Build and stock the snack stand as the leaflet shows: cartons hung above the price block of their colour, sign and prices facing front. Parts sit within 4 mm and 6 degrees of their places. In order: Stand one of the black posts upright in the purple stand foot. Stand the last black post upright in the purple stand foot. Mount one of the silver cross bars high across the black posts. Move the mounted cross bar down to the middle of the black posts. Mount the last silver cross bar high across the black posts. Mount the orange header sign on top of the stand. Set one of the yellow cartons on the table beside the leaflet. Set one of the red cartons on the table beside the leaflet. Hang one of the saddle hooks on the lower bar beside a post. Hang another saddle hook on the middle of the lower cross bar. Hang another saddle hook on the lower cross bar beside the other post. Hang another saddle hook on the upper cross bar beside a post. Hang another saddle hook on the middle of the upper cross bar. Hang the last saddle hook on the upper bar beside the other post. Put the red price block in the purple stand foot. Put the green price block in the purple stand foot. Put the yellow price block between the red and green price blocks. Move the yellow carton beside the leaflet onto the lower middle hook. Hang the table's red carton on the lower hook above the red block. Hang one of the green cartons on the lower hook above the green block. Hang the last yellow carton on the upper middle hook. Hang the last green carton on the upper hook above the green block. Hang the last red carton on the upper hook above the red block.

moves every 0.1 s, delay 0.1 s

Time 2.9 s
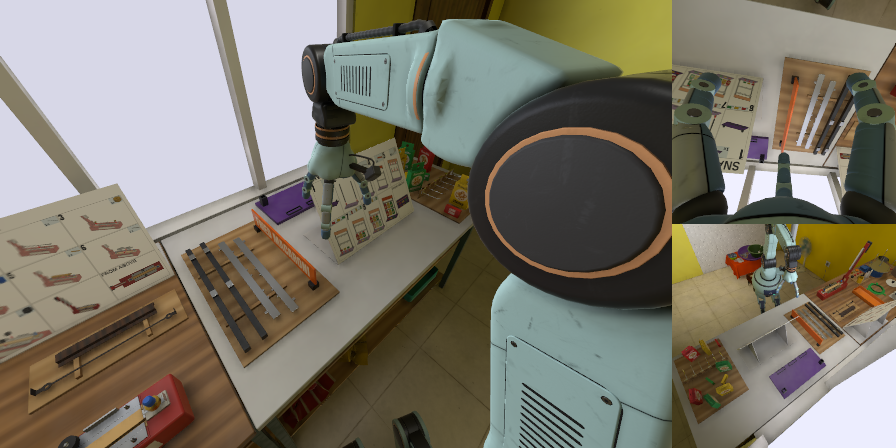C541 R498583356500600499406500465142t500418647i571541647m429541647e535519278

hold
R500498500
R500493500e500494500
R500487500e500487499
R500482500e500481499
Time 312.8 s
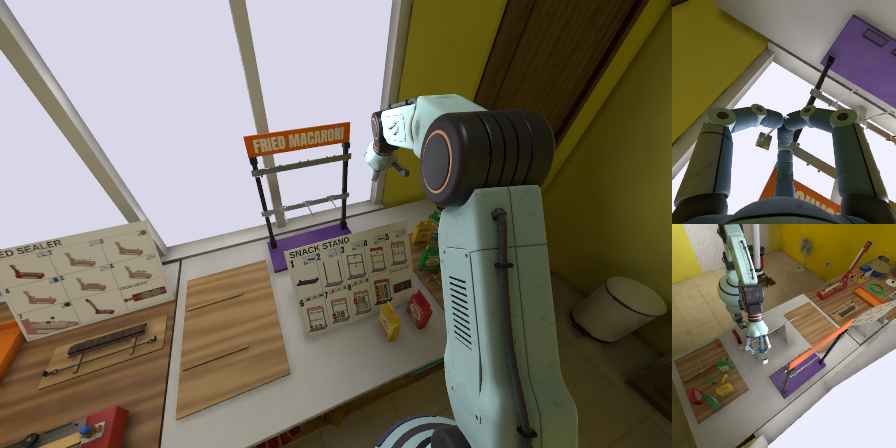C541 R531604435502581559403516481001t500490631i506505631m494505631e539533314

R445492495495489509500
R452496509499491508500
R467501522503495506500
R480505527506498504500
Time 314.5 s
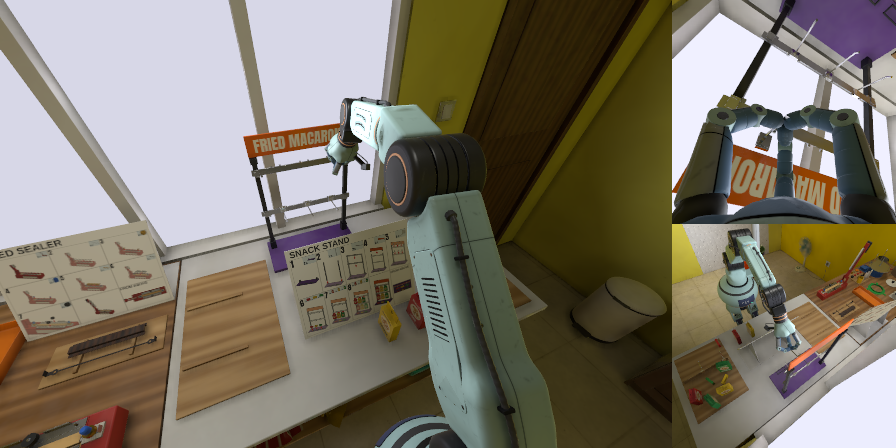C541 R500603441480583552406499466001t500490631i506505631m494505631e531544324

R500506501
R500506500
R500504500
R500503501
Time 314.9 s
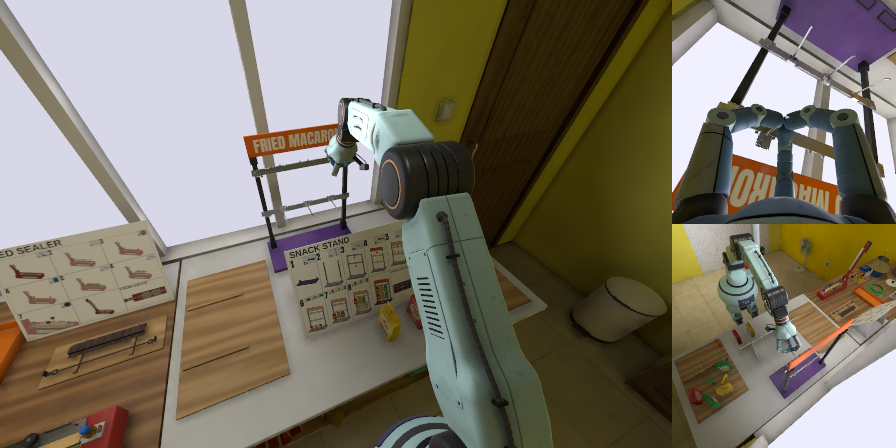C541 R500605442482585550405499468001t500490631i506505631m494505631e530547326

hold
R499501502
R498500503
R498500504
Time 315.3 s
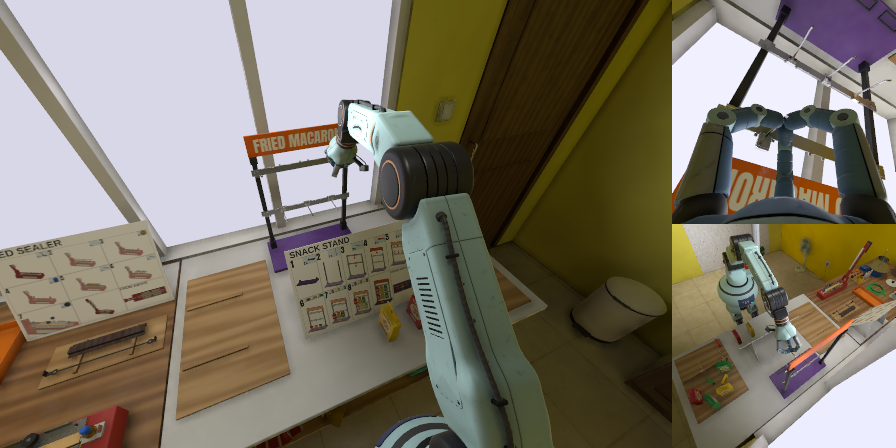C541 R500606442482585550405499468001t500490631i506505631m494505631e530548326

R499499504
R499500503
R499500503
R499499503498498499500
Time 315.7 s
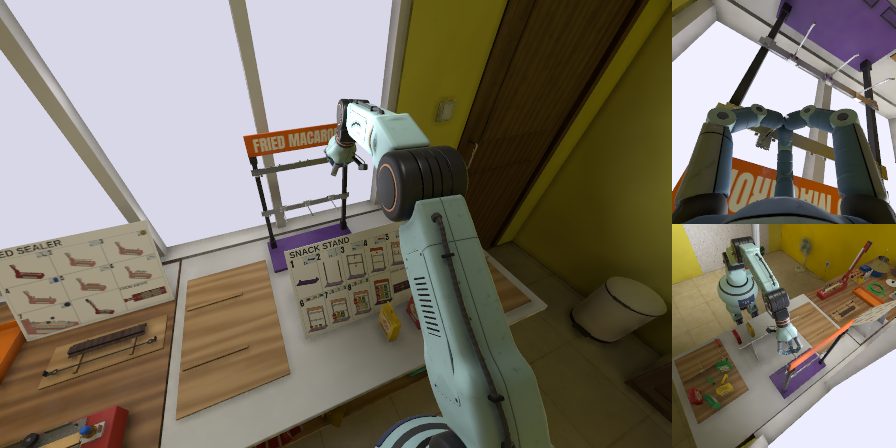C541 R500605444482585550405499468001t500490631i506505631m494505631e529550328

R500498501496498498500
R500498499496501498500
R499498498496504499500
R500498496496502499500
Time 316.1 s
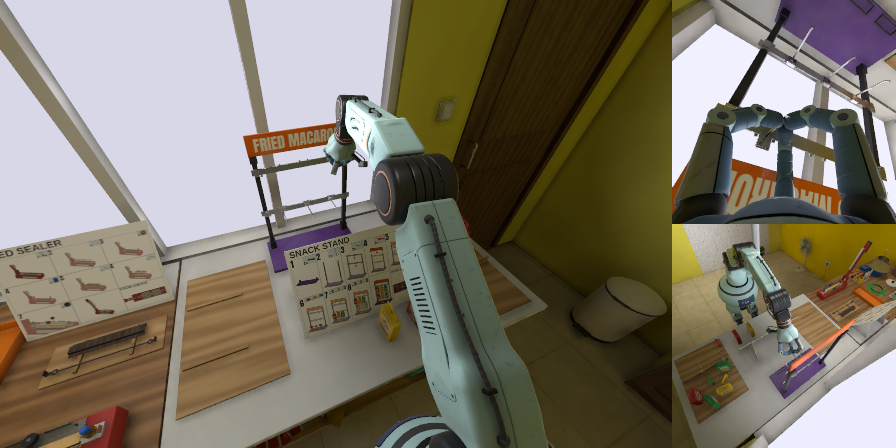C541 R499605444483587546406500467001t500490631i506505631m494505631e528554330

R501499496496499498500
R502498496496498498500
R502499496496499499500
R501499497497500499500
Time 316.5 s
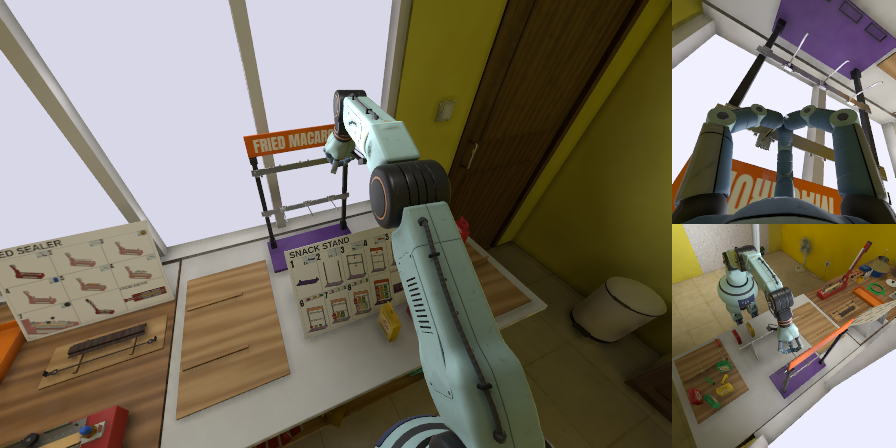C541 R500604442486590541405500468001t500490631i506505631m494505631e528558333

R501498498497500499500
hold
hold
hold
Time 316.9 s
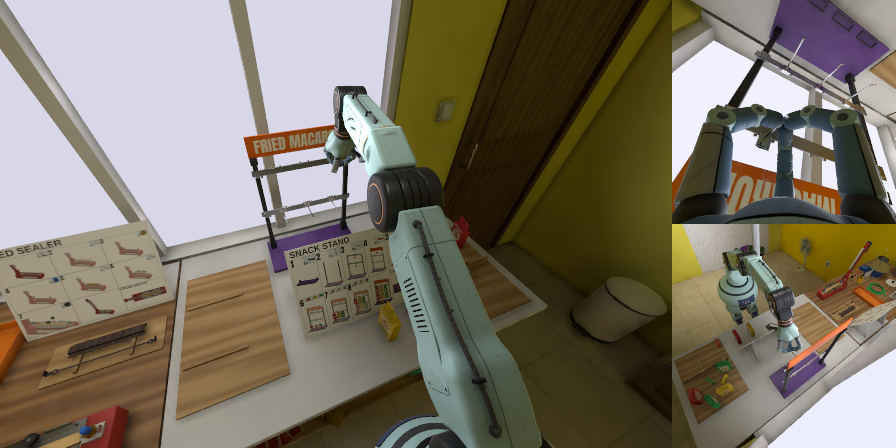C541 R500604441487592537405500467001t500490631i506505631m494505631e527562335

R500499499499500499500
R500499499497500499500
R501500499
R501502499498500500500
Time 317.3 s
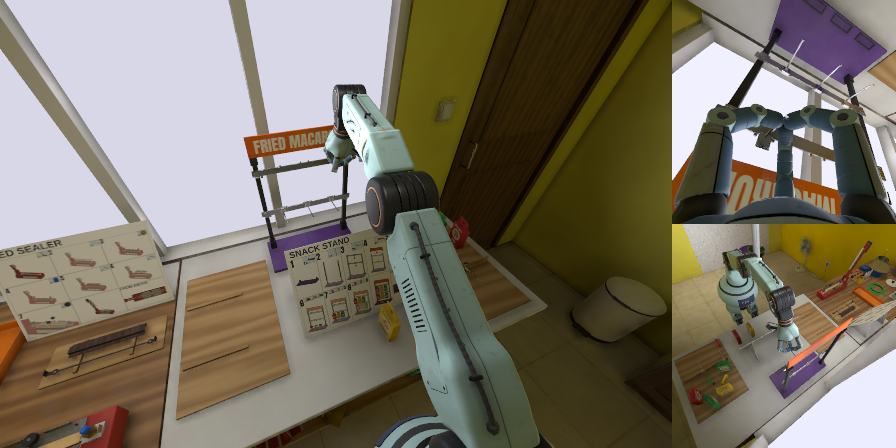C541 R500603441488593535405500467001t500490631i506505631m494505631e527567337

R501500498
R500503499
R500502499
R500503500
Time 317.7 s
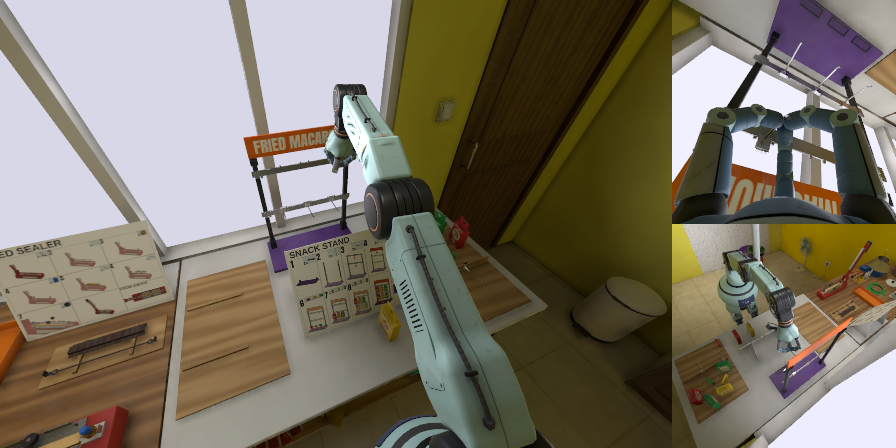C541 R501604441488593534405499467001t500490631i506505631m494505631e527569338

hold
Rt500503498i496497497m504497496
Rt500502499i498498499m502498498
hold
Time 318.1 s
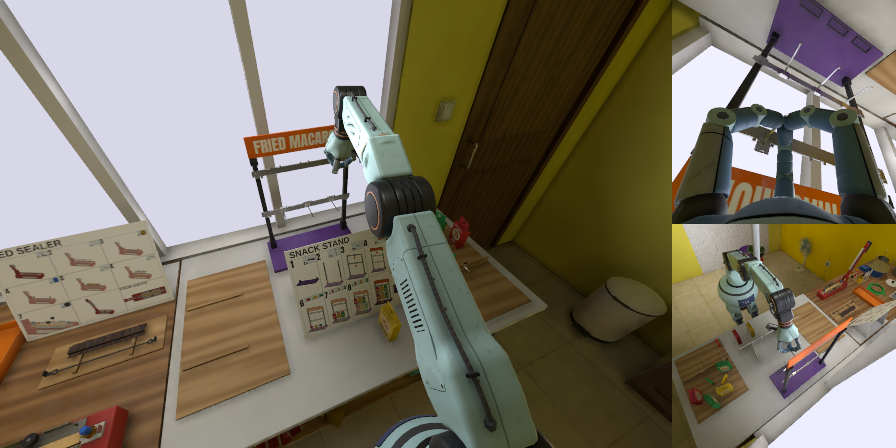C541 R501605441487593534405499467001t500490631i506505631m494505631e527568337

hold
hold
R500500499501500500500
hold
R500498500501500500500t500501499i499498499m501498498
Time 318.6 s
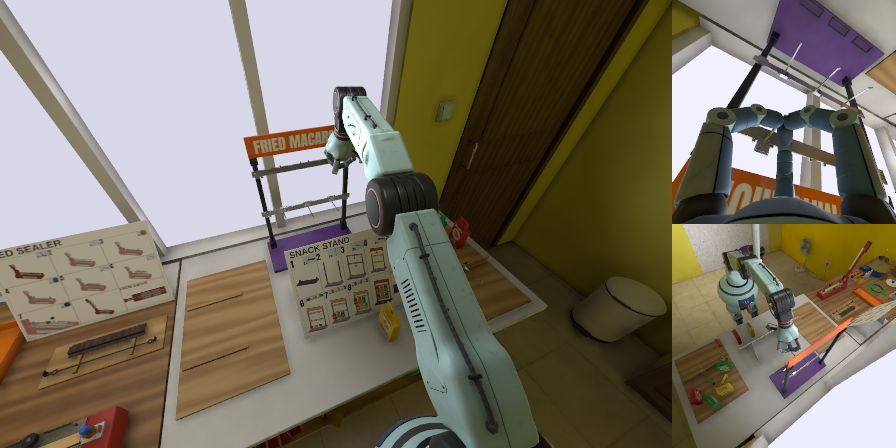C541 R501605441487593534405499467001t500490632i506505631m494505632e527566336

R500500502501500500500t500501500i500499500m501498499
R500500502502500501500m500499499
R499500502t500501500i500499500
Ri500499500
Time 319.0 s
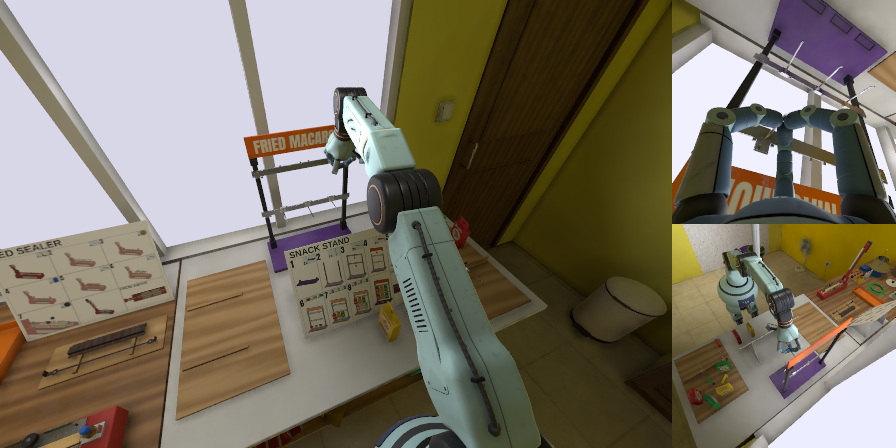C541 R500605441487592536405499467002t500490632i507505632m493505632e527563335

hold
R499499501501500500500i501499500
R500499501
hold
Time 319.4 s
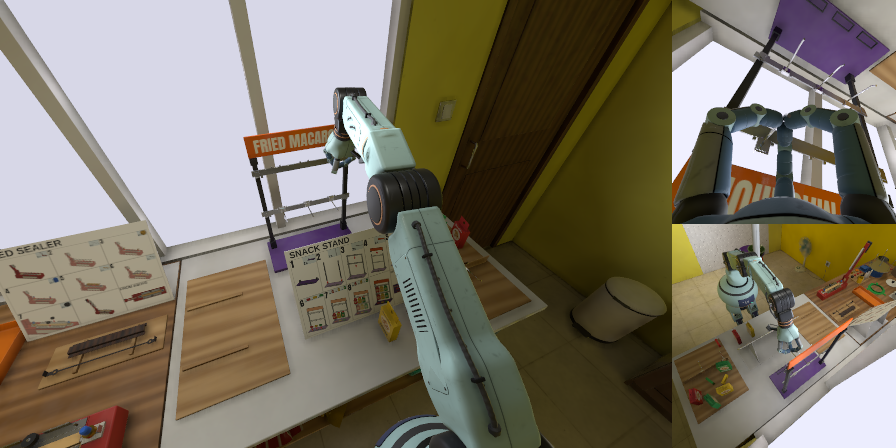C541 R500605442487592537406500467002t500490632i507505632m493505632e527563335

Rm500499500
hold
hold
R500499500t500502498i498498498m502497497
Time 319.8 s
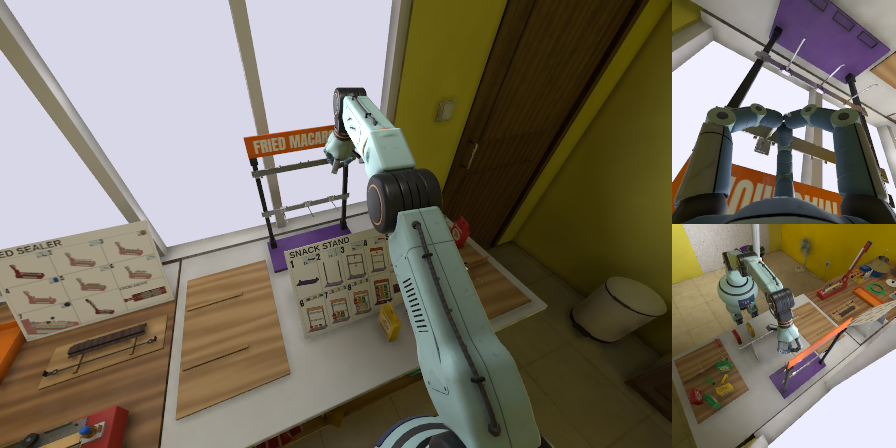C541 R500605442487592537405500467003t500490632i508505632m493505632e527563335

R500498500t500503498i497497497m503497497
Rm504497497
hold
hold
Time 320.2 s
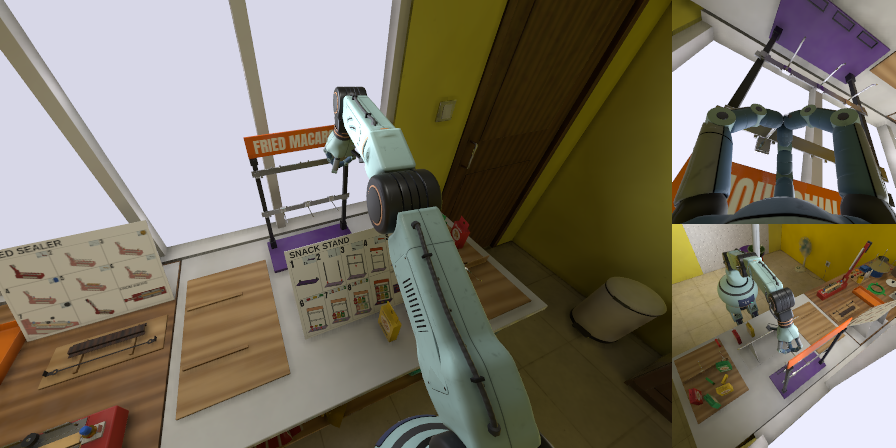C541 R500604442487592537405500467002t500490632i507505631m493505632e527563335

R500498499
R501495497
R503495494
R505498489499500500500
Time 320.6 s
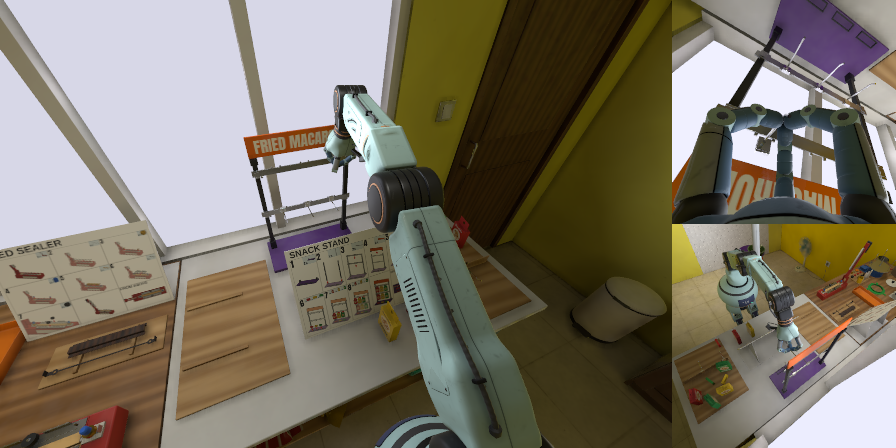C541 R501603441487592537405500467001t500490632i507505631m494505632e527562335

R507498482
R510497477499500500500
R510497476
R509498479499501500500
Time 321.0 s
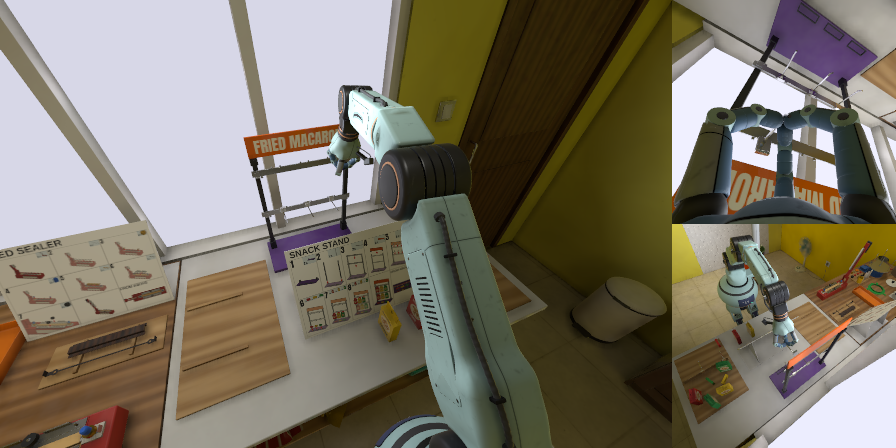C541 R504602433487592536405499467001t500490632i507505631m494505632e530548327

R506499487
R504499493499500500500
hold
hold
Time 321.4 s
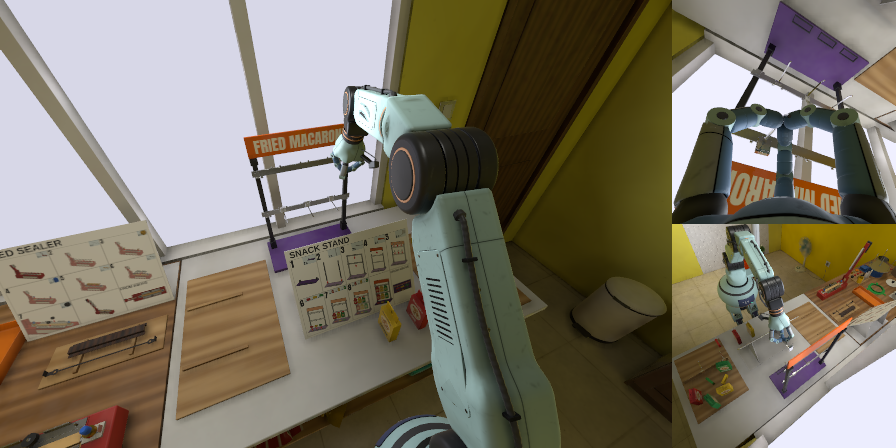C541 R506602428487593535405499468001t500490632i507505631m494505632e532541320

R499501500499500499500
hold
R500500500500500500500
hold
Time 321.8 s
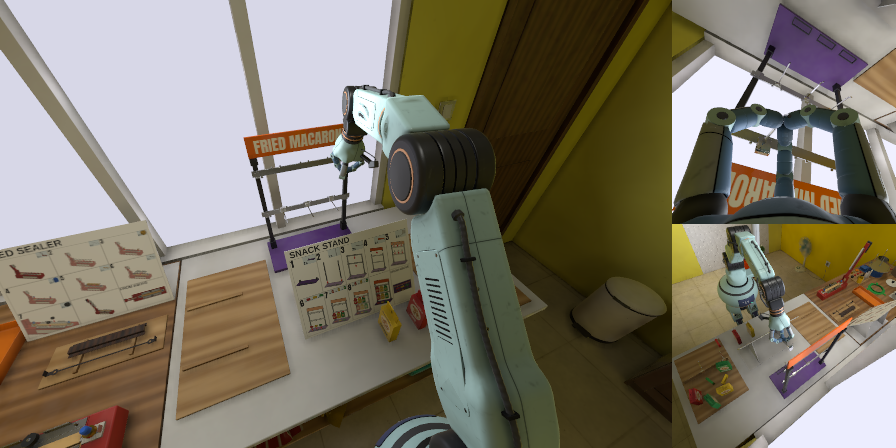C541 R506602428487593535405499468001t500490632i507505631m494505632e532541321

hold
hold
B501500500
B504500500
B507500500
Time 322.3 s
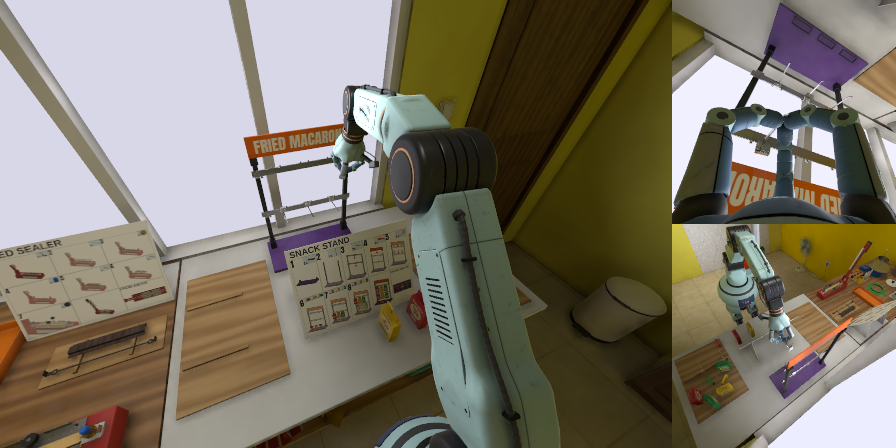C541 R506602428487593535405499468001t500490632i507505631m494505632e532541321

B508500500
B509500500
B509500500
B508500500
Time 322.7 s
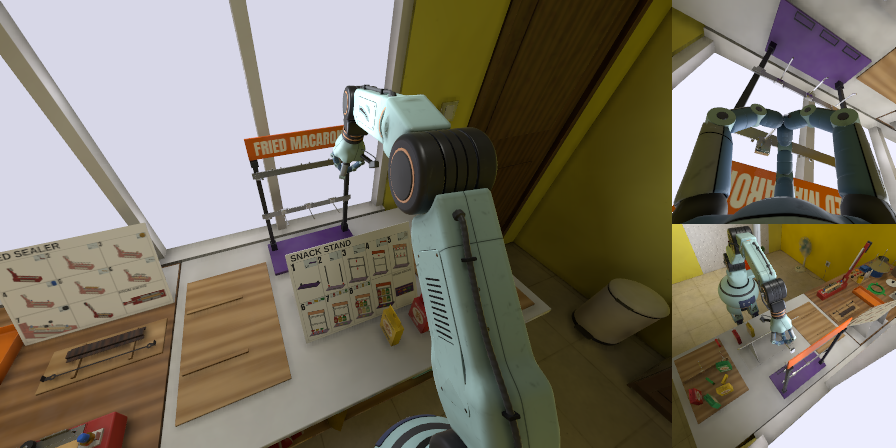C541 R506602428487593535405499468001t500490632i507505631m494505632e532541320

B505500500
B503500500
hold
hold
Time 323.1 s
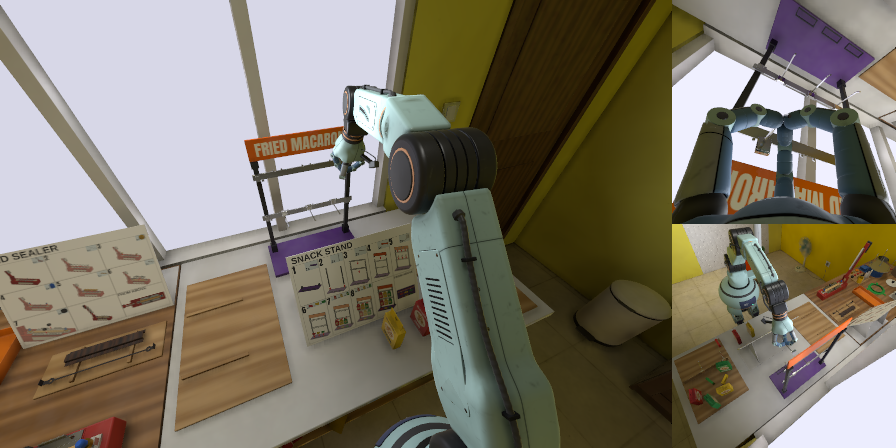C541 R506602428487593535405499468001t500490632i507505631m494505632e532541321

hold
hold
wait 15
R497501506500500504500
R494502511501500507500
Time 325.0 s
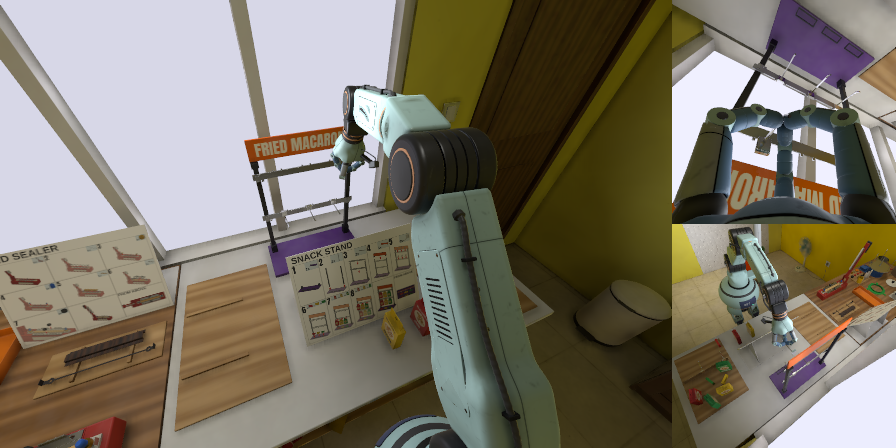C541 R506602428486593535405498468001t500490632i507505631m494505632e532541321

R494503513502500506500
R495502511502500503500
R496501508502500501500
R497502506502500501500
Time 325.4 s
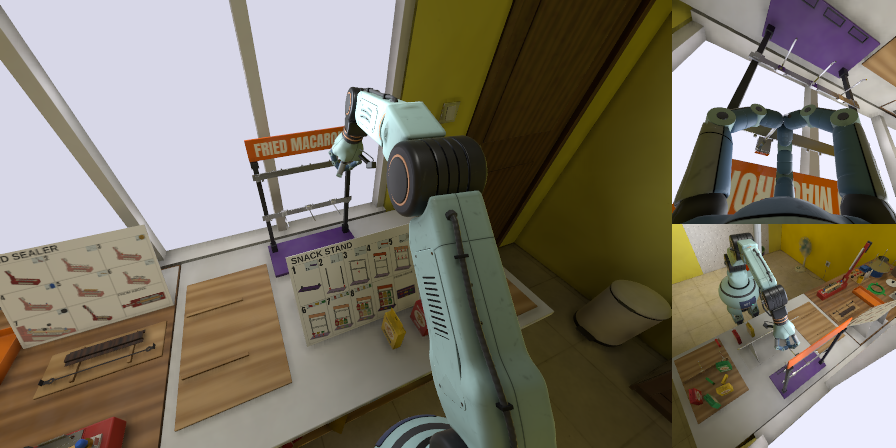C541 R504603433480591537406492468001t500490632i507505631m494505632e532545324

R498503504
R500505502
R500504500
R500503500
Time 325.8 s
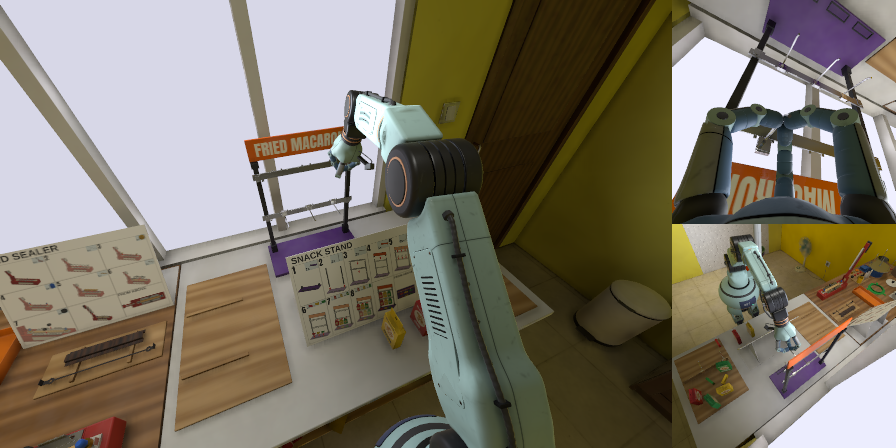C541 R503605434480590538406492468001t500490632i507505631m494505632e532546325

R499502501
hold
R499500502
R499500502
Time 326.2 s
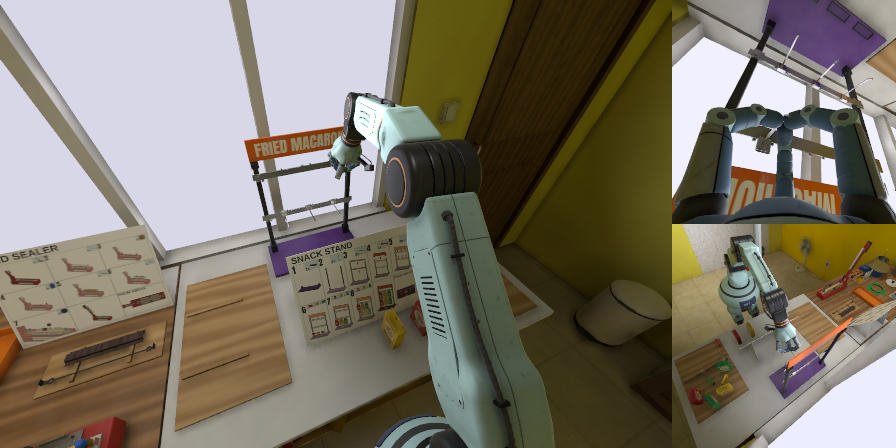C541 R503605435480590538406492468001t500490632i507505631m494505632e532546325

R499500502
R499500502t500503499i497498499
R499500503
R499500503
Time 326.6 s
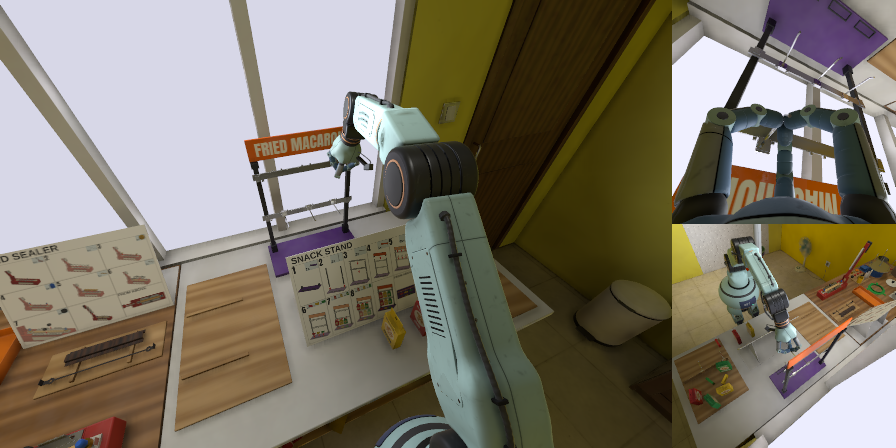C541 R502605436480590538406492468001t500490632i507505631m494505632e531547326

R500499502497499499500
R501497500495498498500
R500498500494501497500
R499498499495504497500
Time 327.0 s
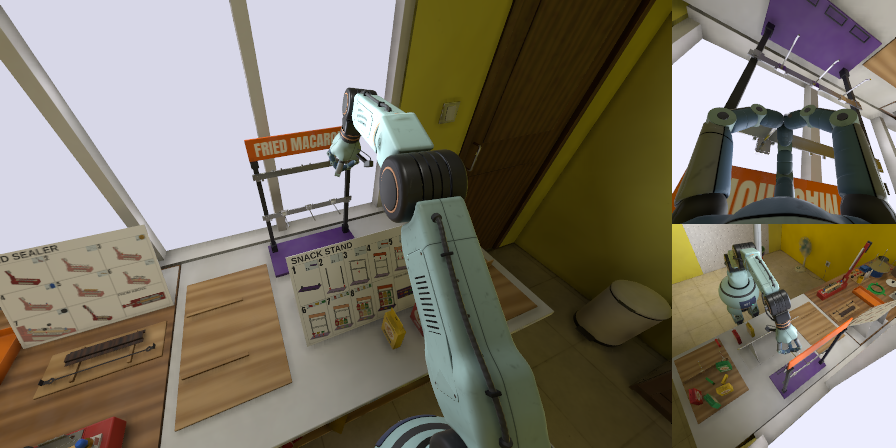C541 R502604436481592533406492467001t500490632i507505632m494505632e531552329

R499498498495502498500
R501498498496499499500
R502500499497498499500
R501499499497499499500
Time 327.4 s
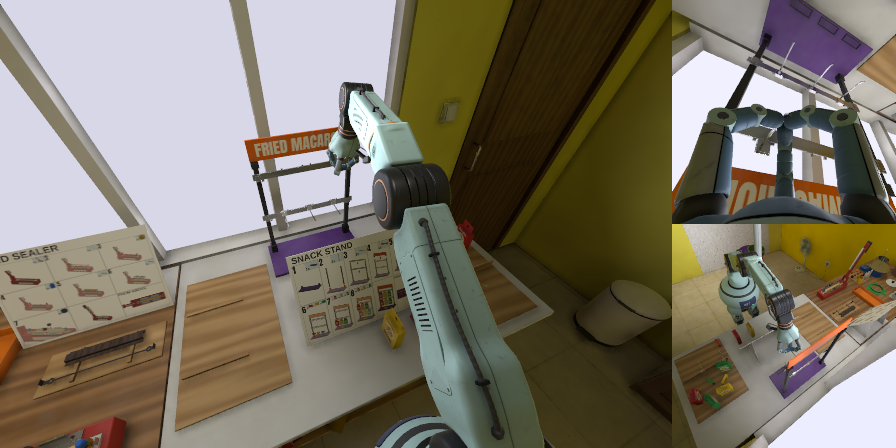C541 R502604435484595528405493469001t500490632i507505632m494505632e529560334

R500499499
hold
hold
hold
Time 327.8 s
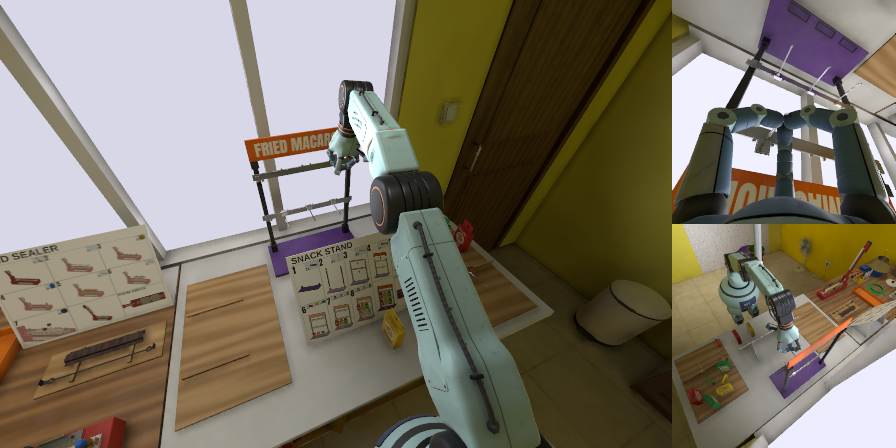C541 R503603435485596525405493469001t500490632i507505632m494505632e529565337

hold
R500499500
R500498499501500500500
R501495498502500500500
R502493495503500501500
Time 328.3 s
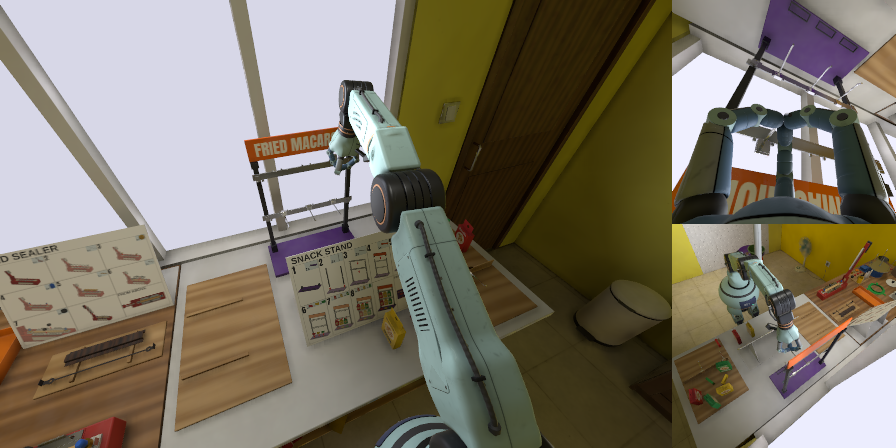C541 R503603435485595526405493469001t500490632i507505632m494505632e529563336

R504494492503500502500
R505494488503500501500
R507496483503500501500
R508498480503500501500
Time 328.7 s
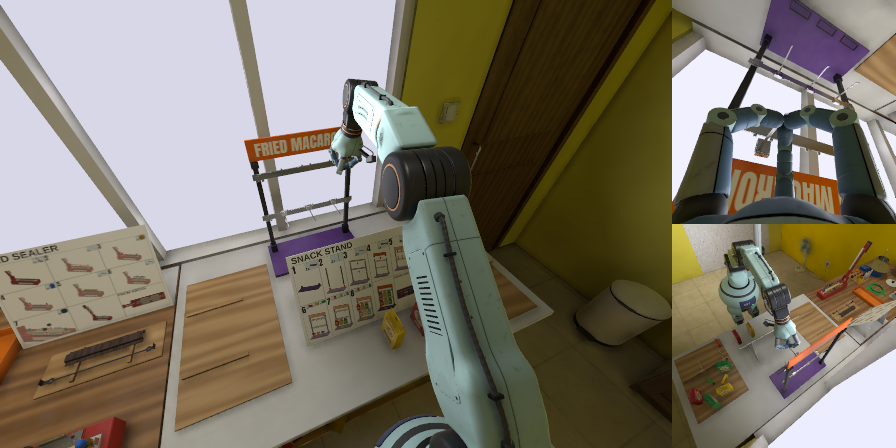C541 R504601431483594530405493468001t500490632i507505632m494505632e531550328

R507499483
R504500489501500500500
R502501495
hold
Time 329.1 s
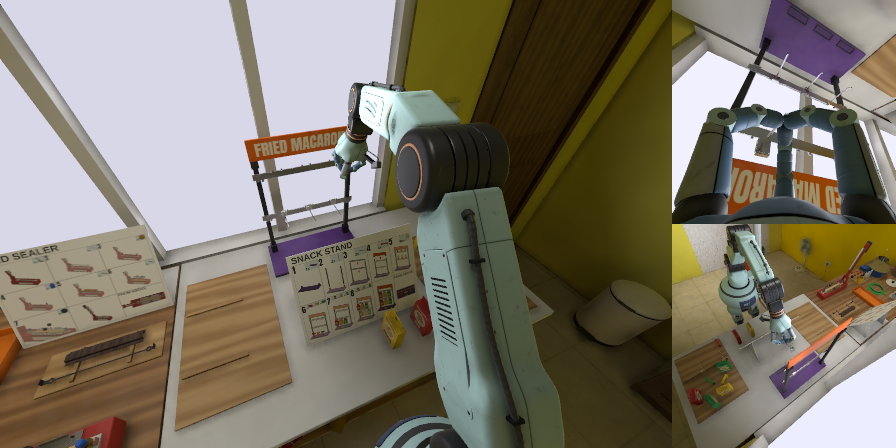C541 R507600425482593533405493468001t500490632i507505632m494505632e533539319

hold
hold
R506501498499501499500
R515503496499503498500
R533507499501507495500
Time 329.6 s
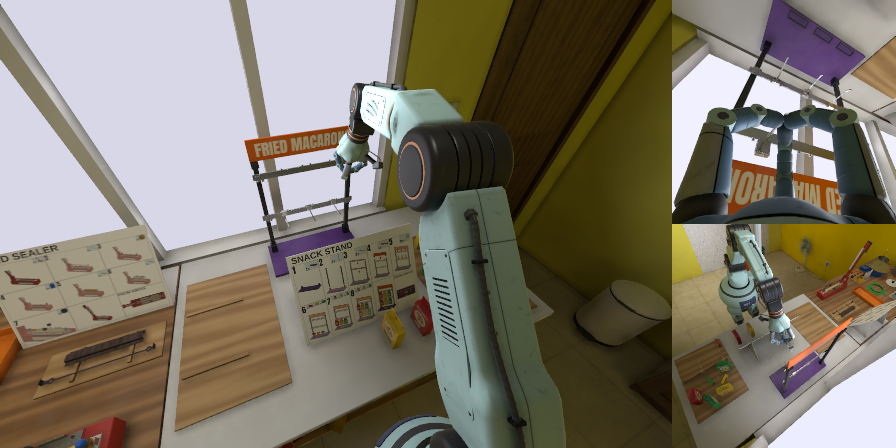C541 R509601424483593533405494469001t500490632i507505632m494505632e534538318

R550509505504511491500
R559509513507512489500
R559508520509512489500
R559506525510511489500
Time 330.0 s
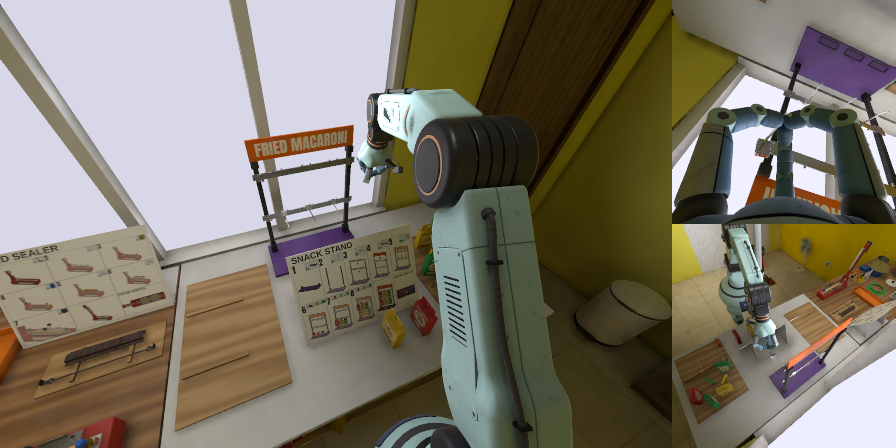C541 R530604428500592540402507484001t500490632i507505632m494505632e538536317

R559504527511510489500
R559501527512509489500
R560499527513509488500
R560498526514507489500
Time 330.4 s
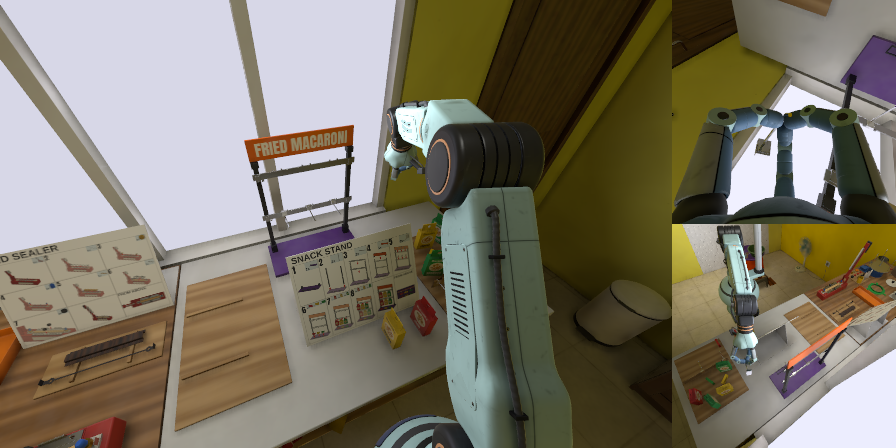C541 R556606439520583553403524501001t500490632i507505632m494505632e543538320

R561497527514506489500
R561497525514504489500
R561497525515502489500
R561497523515500489500
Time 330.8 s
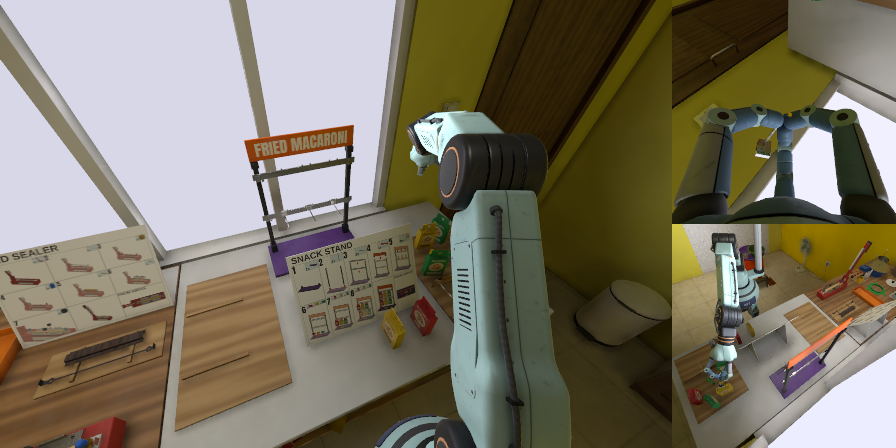C541 R583604450536567565408537513001t500490632i507505632m494505632e550543324

R560499521514498490500
R554502516512496492500
R548505512510495493500
R540509508507494495500
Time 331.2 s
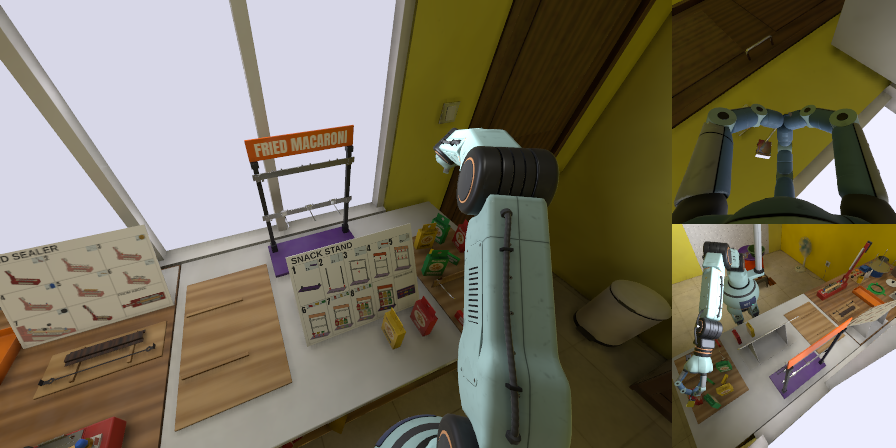C541 R607604458541549577413546518001t500490632i507505632m494505632e560550328

R537513505505492496500
R534516501503492498500
R533520498501492499500
R530524494499491500500t500504498i496497497m504496496
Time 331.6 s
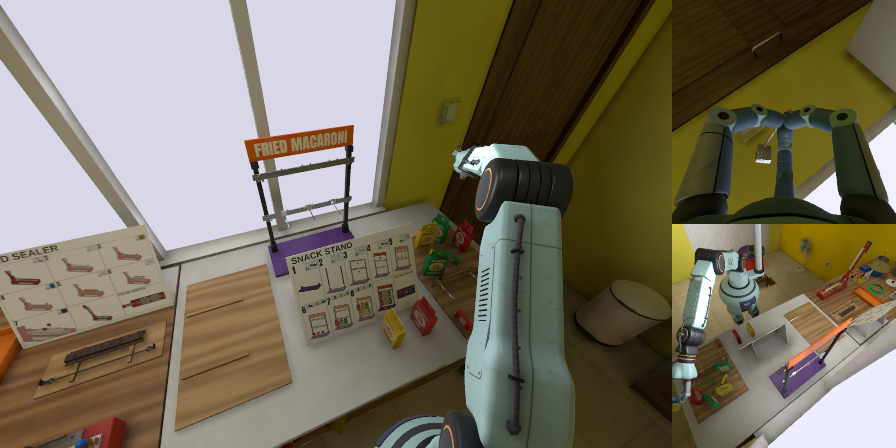C541 R622610460534542584413549511001t500490632i507505632m494505632e570555330

R529530489496491501500
R527534483493491503500t500505497i495496496m506495495
R526537478492491504500
R526543471490492505500
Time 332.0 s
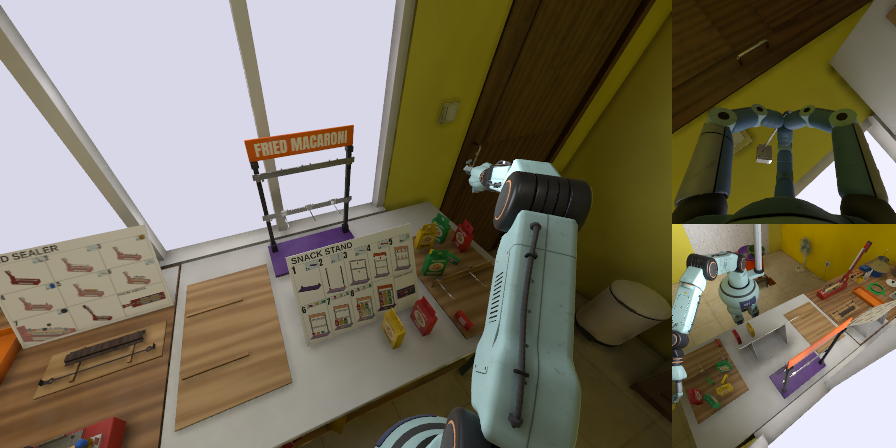C541 R634624454522549585412546496001t500491632i506504632m494505632e581561330

R525545466488493506500
R524545461486494507500
R522544458485495507500
R521543455485496507500
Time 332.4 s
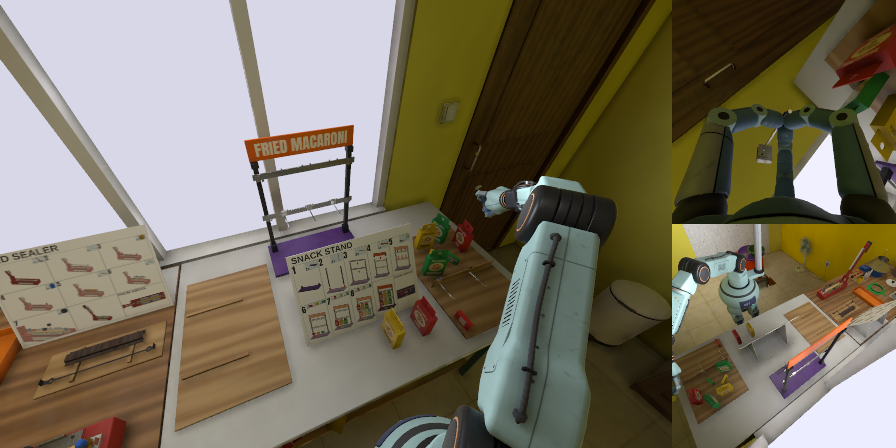C541 R644643438508565576409536480001t500491632i506504632m494505632e591567327

R519543453484497507500
R517539452484498507500
R517538449483499508500
R516534448483500507500
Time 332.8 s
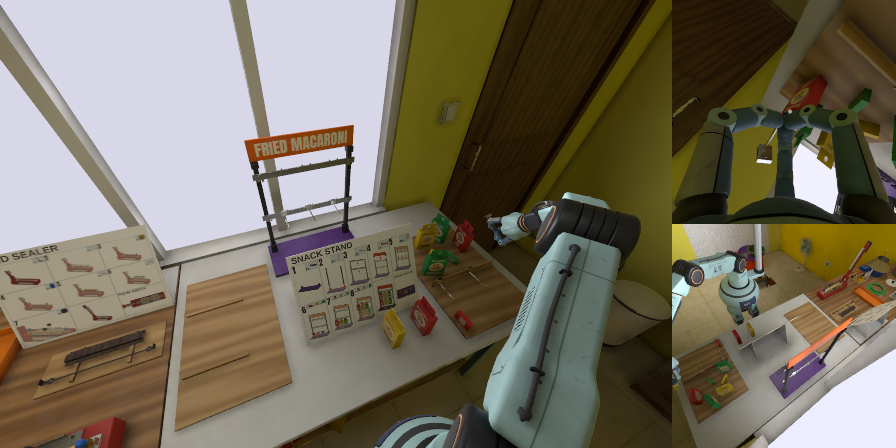C541 R652662417498581559407520470001t500491632i506504632m494505632e600571323

R515533447482501507500
R514532445482501507500
R513531448482501506500
R508529458483501504500
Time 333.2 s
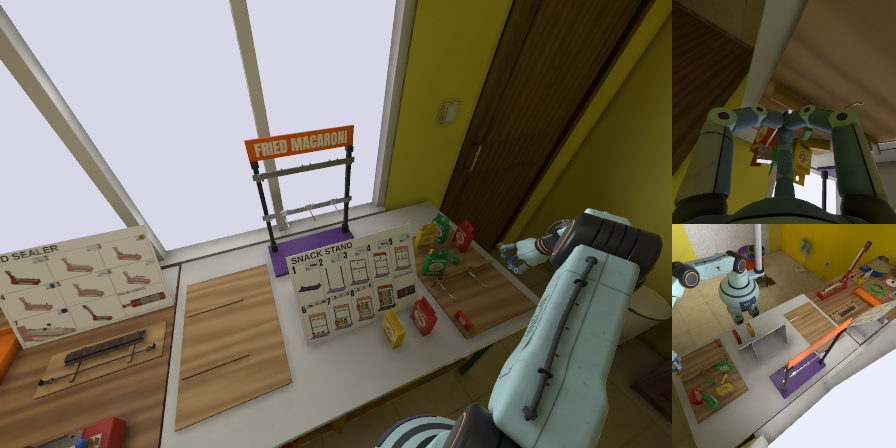C541 R658676393489592537405502468001t500491632i506504632m494505632e608576319

R503527473486500503500
R497520498494499503500
R492513517501499503500
R491507519504500502500
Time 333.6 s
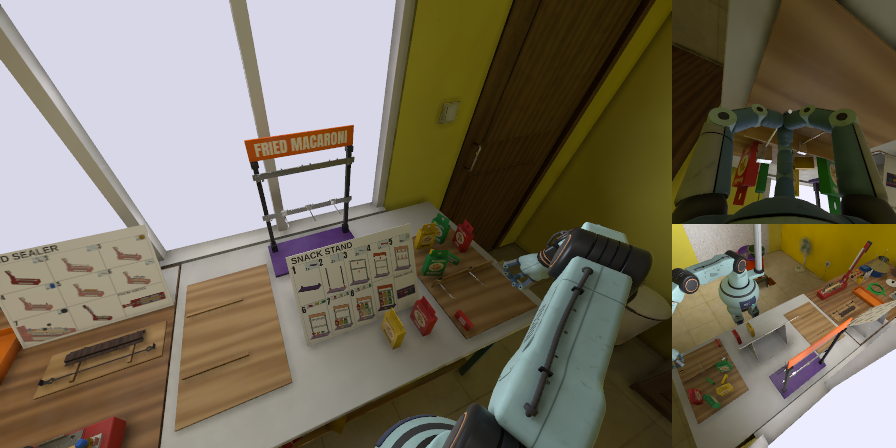C541 R658687385484596523406492468001t500491632i506504632m494505632e611585319

R494504513
R498500506502500500500
hold
hold
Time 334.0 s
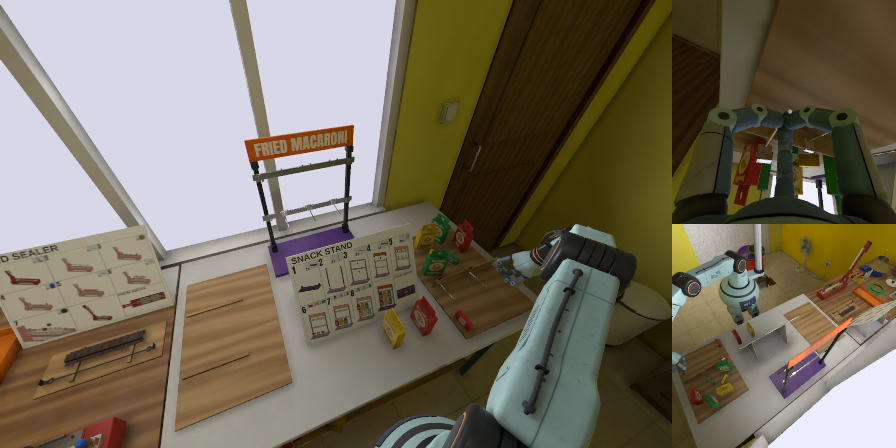C541 R656688390483595527406492468001t500491632i506504632m494505632e611589320

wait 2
R501497499
R502493499501500500500
R504485506506499498500
R506478517512499495500
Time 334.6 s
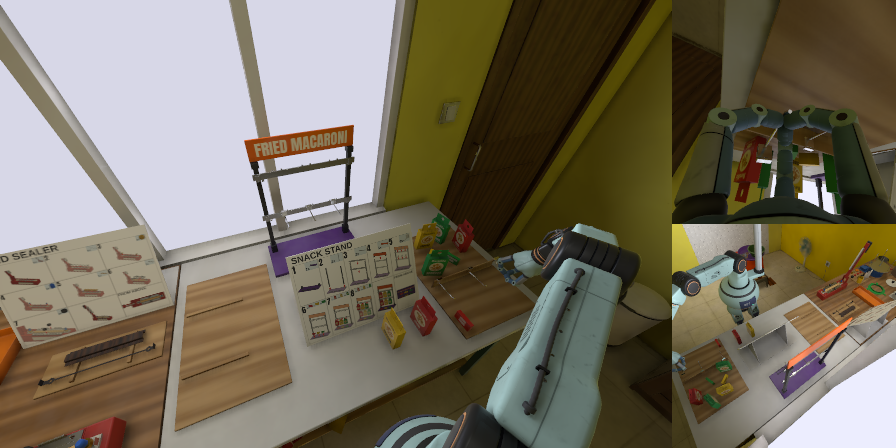C541 R656687390483595528406492468001t500491632i506504632m494505632e611587320

R508474533519500491500
R512471545524500487500
R517470546524503483500
R522470541522506481500
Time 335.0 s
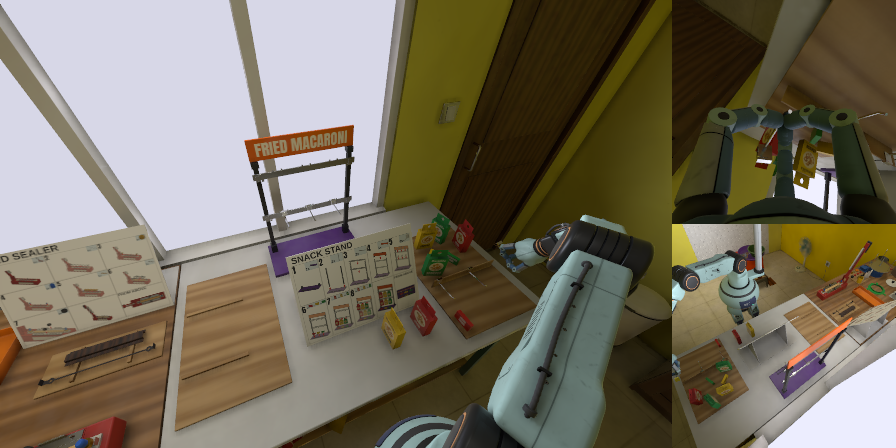C541 R661676403494586551406512468001t500491632i506504632m494505632e609580319

R526473530517509481500
R528478519512511483500
R526485510507511485500
R523489503504511487500
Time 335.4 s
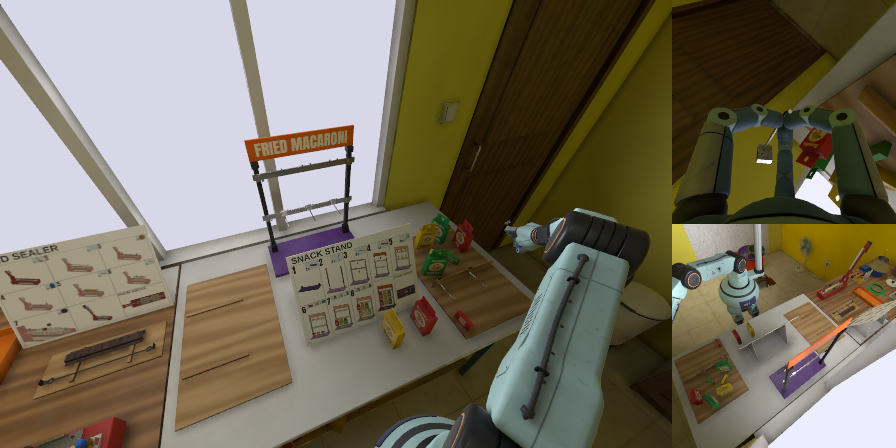C541 R672664417522569569411543485001t500491632i506504632m494505632e605576321

R521493497501511489500
R520496493498511491500
R518500490496511492500
R516502488495512493500
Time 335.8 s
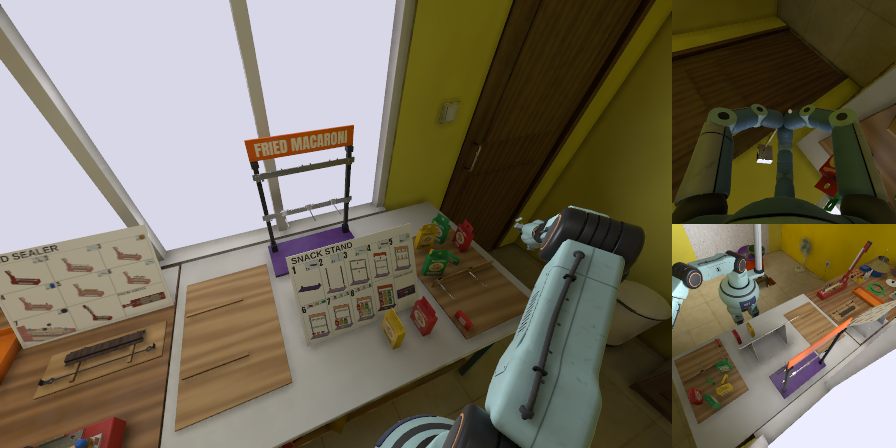C541 R682660416543562565418558499001t500491632i506504632m494505632e604575322

R513505485494511495500
R511508482492511497500
R509510479490511499500
R505513477489510501500
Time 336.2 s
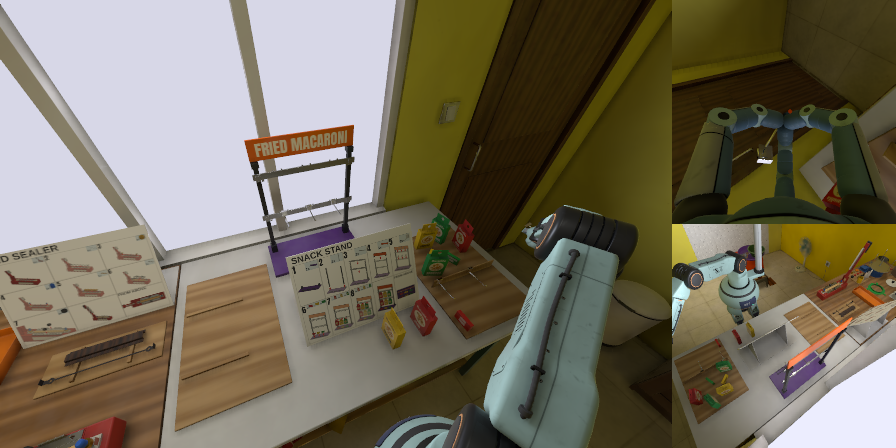C541 R688662409558563551424564507001t500491632i506504632m494505632e602576323

R500516474487509503500
R496520472485509506500
R488524469483508511500
R480527469483506514500
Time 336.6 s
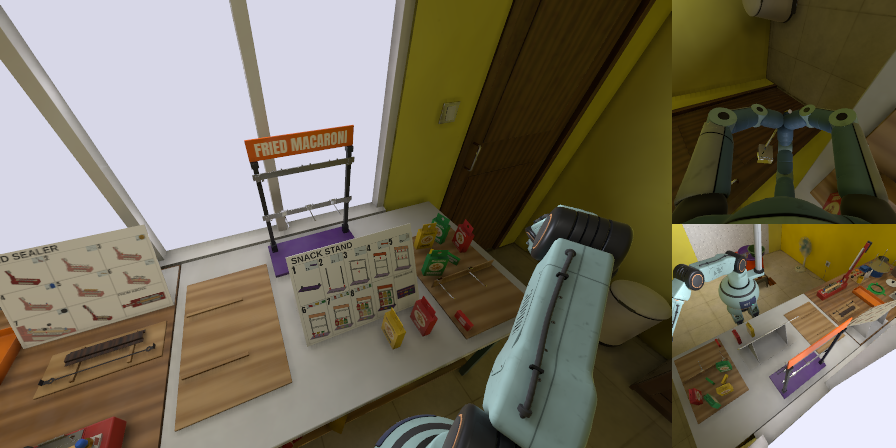C541 R689670397560574530422562505001t500491632i506504632m494505632e602577324

R471526472484503519500
R464524476485500523500
R458520483488496526500
R453517489492493528500
